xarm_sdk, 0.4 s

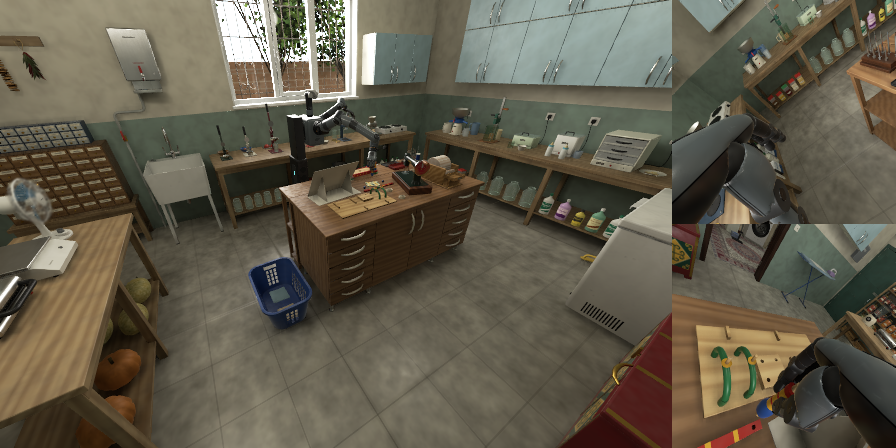R 226 -780 201, -2 -1 -100, -74 -67 2, 5, tips 16 37 123, 25 59 124, 6 58 124, -14 42 57. L 618 173 410, 0 0 -100, -100 0 0, 96, tips 17 13 122, 29 -106 123, 6 -107 125, -18 -107 121. Base. Camera -999 -2328 895, 41 74 -53, 87 -50 -2
right.set_servo_cartesian([225.6, -779.9, 200.6, 178.9, 0.4, -48.2])
right.set_gripper_position(43)
right.move_thumb(16.1, 37.5, 122.8)
right.move_index(24.6, 59.2, 124.5)
right.move_middle(5.6, 58.5, 124.2)
right.move_ring(-13.5, 42.3, 56.6)
left.set_servo_cartesian([618.3, 173.4, 410.1, 180.0, 0.1, -90.0])
left.set_gripper_position(850)
left.move_thumb(16.9, 12.6, 122.0)
left.move_index(29.1, -106.0, 123.5)
left.move_middle(5.6, -106.9, 124.6)
left.move_ring(-18.0, -107.0, 121.0)
base.move(0.0, 0.0, 0.0)

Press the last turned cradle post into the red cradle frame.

right.set_servo_cartesian([240.7, -681.6, 221.6, 178.3, 0.9, -58.6])
right.set_gripper_position(0)
right.move_thumb(22.1, 72.5, 104.7)
right.move_index(22.6, 39.4, 115.8)
right.move_middle(5.6, 41.2, 114.8)
right.move_ring(-13.3, 41.5, 57.1)
left.set_servo_cartesian([618.0, 173.9, 410.2, 180.0, 0.0, -90.0])
